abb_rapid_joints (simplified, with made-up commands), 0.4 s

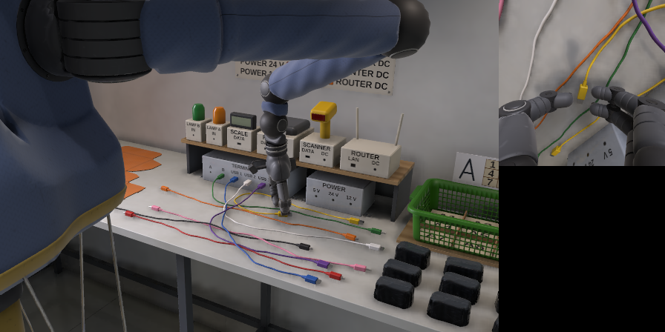R joints 91 43 -118 107 -66 -14 123, 717 -285 26, 10 -9 -99, 86 50 4, 27, tips 0 -25 159, 15 24 160, -15 24 160. Torso joints 776. Base. Camera -550 -763 662, 85 39 -35, 42 -91 0
MoveAbsJ [91.3,42.6,-117.6,106.7,-66.3,-14.1,122.7], v10, fine, tool0;
g_MoveTo 26.6;
Set_thumb [0.0,-25.2,158.6];
Set_index [15.2,23.9,160.4];
Set_middle [-15.2,24.0,160.0];
Set_torso [776.1];
Set_base [0.0,0.0,0.0];

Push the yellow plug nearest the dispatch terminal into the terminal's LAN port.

MoveAbsJ [89.3,44.0,-117.7,105.9,-63.0,-16.6,119.4], v80, fine, tool0;
g_MoveTo 26.5;
Set_thumb [0.0,-25.2,158.2];
Set_index [15.2,23.8,160.6];
Set_middle [-15.2,24.0,159.9];
Set_base [0.0,0.1,0.0];
